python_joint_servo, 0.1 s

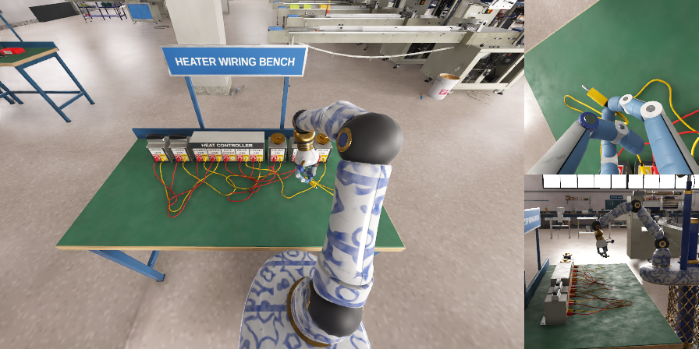R joints 12 31 18 93 -20 76 -24, 484 -43 146, -27 -21 -94, 75 57 -34, 13, tips 0 28 102, 8 -1 142, -8 0 142. Torso joints 539. Base. Head 0 49. Camera 18 151 711, 66 0 -75, 0 -100 0
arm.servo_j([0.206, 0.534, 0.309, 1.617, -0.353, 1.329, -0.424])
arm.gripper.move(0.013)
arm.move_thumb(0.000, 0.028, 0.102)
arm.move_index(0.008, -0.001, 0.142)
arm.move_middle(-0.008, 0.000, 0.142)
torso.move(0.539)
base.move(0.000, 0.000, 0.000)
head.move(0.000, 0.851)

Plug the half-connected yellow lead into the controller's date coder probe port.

arm.servo_j([0.123, 0.524, 0.379, 1.645, -0.435, 1.316, -0.562])
arm.gripper.move(0.000)
arm.move_thumb(0.000, 0.028, 0.101)
arm.move_index(-0.005, -0.002, 0.135)
arm.move_middle(0.004, -0.002, 0.136)
